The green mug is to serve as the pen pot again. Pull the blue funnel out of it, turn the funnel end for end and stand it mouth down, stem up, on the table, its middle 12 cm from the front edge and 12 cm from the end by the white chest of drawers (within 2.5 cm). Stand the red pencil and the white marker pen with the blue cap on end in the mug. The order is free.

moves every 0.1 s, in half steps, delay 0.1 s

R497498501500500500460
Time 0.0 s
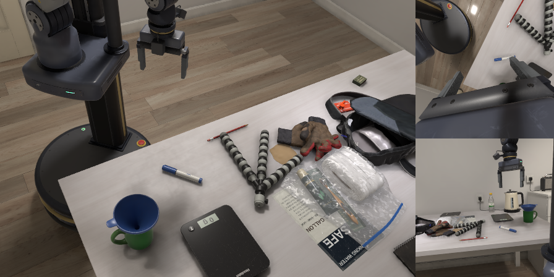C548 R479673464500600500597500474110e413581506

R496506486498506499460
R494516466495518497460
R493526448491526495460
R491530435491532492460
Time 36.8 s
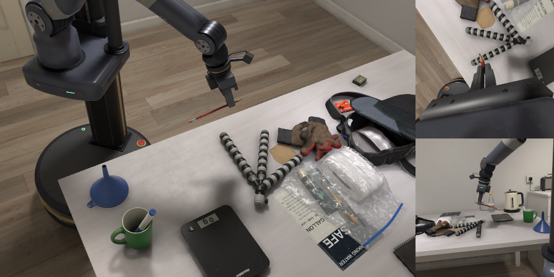C548 R529695457536593496525486404006e443602495

R455450418500516477500
R454452416501514475500
R453456413501514475500
R452458415500516477500
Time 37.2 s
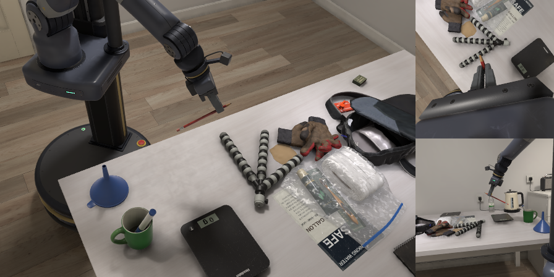C548 R519685438552585491511483402006e430595490

R452460415500516477500
R449462413501516475500
R452464412499516474500
R452466415498516476500
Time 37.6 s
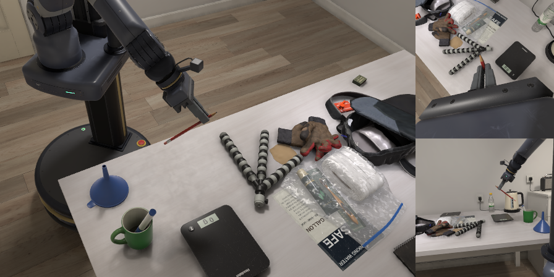C548 R509676419565574484495482402006e421592485

R452470415500516477500
R452472415501514475500
R451476416501514475500
R451480416499516474500
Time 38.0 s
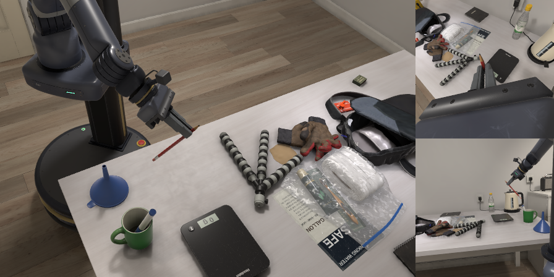C548 R498670400575561476481484403006e415593478

R454488420499516474500
R455496423500516477500
R457506427500516477500
R460516433500514477500
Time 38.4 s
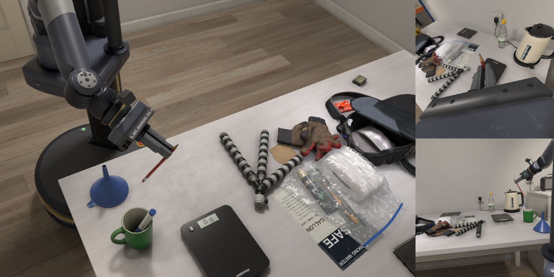C548 R488668381582546466467489406006e410597470

R468530444499512478500
R472542452499512481500
R473552454499512481500
R474556457499512481500
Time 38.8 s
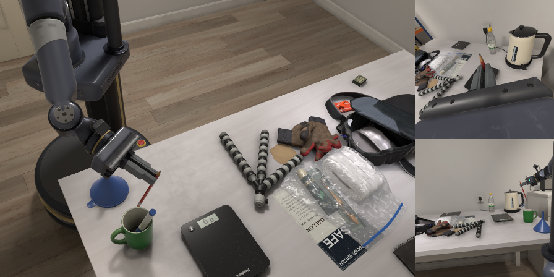C548 R481677369584533458457495410006e408606460

R478548466500510484500
R484532477500508488500
R490514490
hold
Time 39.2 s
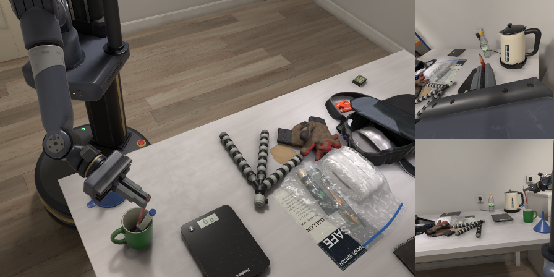C548 R477686362584525452451500413006e408615452

hold
hold
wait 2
R500498504
hold
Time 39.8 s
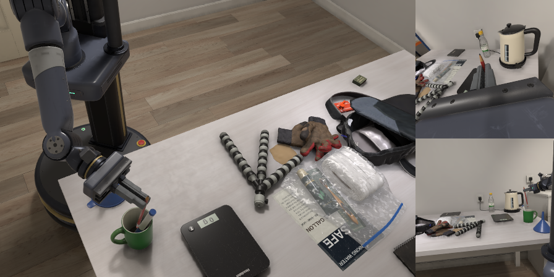C548 R477686362584525452451500413006e408616451

R500496504
hold
hold
hold
R493518505
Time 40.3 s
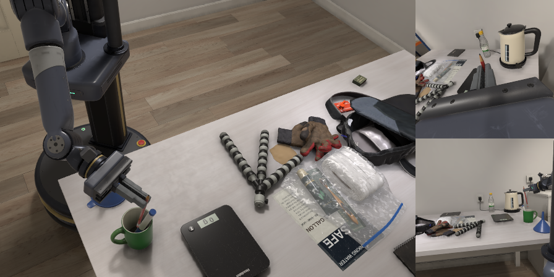C548 R477686362584525452451500413006e408616452

R489538507
R485556510
R481566512
R480570511
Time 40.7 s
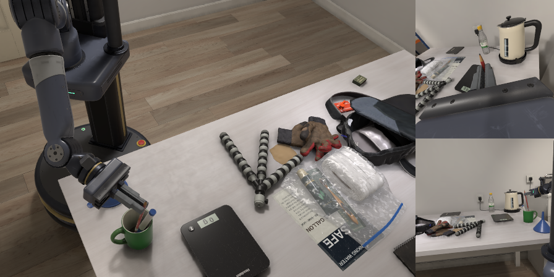C548 R475696364584525452451500413006e408619449

R482566511
R489554507
R493540505
R496530502
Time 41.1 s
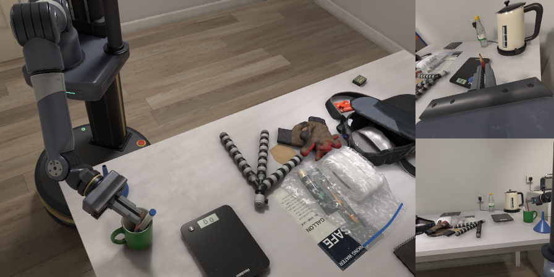C548 R472710365584525452451500413006e407628445

R499518502
R501508503
R501502503
hold
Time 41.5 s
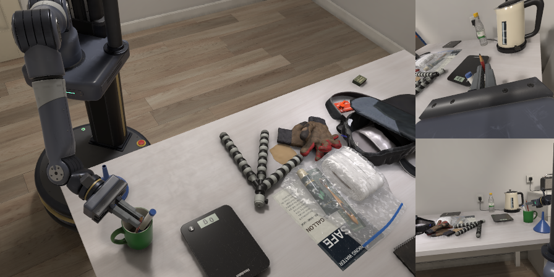C548 R472713365584524452451500413006e408631443

hold
R498502503501500498517
hold
R499498502
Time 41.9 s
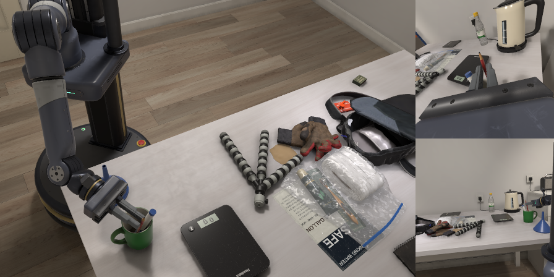C548 R472714365584525452451500413016e408631443

hold
R491494508
R475488515
R458472524
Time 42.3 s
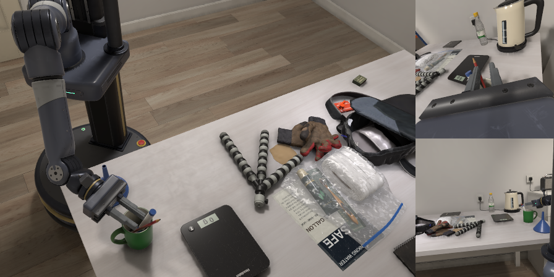C548 R470713366584524452451500413023e408631443

R447454532
R444436532
R452428528
R464434523
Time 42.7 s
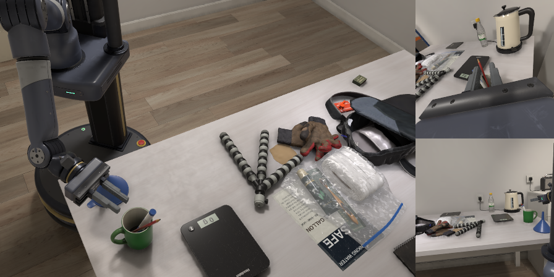C548 R459703372584524452450500413023e401620447

R475452515
R485472510
R494488506
hold
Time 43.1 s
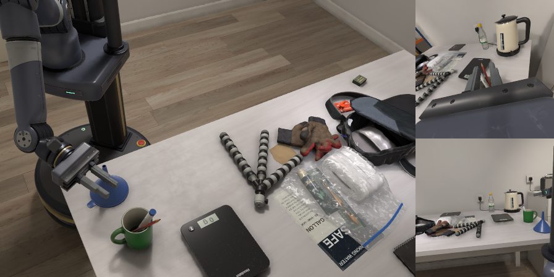C548 R455694375584524452451500413023e397611452

hold
hold
hold
hold
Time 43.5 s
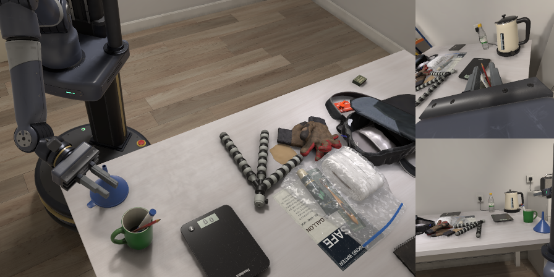C548 R455694375584524452451500413023e397611453

hold
hold
hold
hold
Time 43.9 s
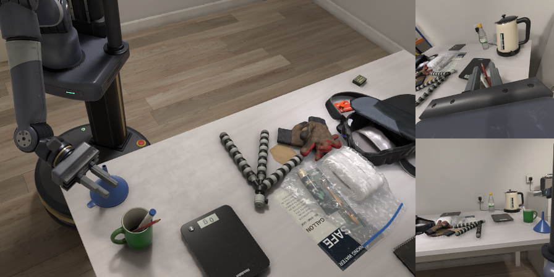C548 R455694375584524452451500413023e397611453

done
